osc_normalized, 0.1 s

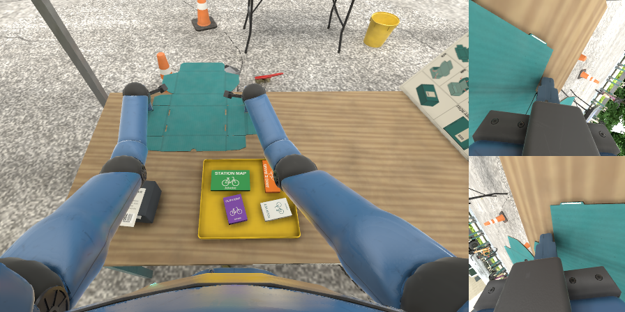R 804 -62 818, 64 0 -77, -77 -1 -64, 0. L 803 367 818, 60 22 -77, 72 27 64, 0. Base. Head 0 57. Camera 100 1 1504, 54 0 -84, 0 -100 0

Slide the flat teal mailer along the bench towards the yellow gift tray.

[-0.005, -0.068, -0.003, 0.000, 0.000, 0.000, 0.99, -0.023, -0.023, -0.003, 0.000, 0.000, 0.000, 0.99, 0.000, 0.000, 0.000, 0.000, 0.000]
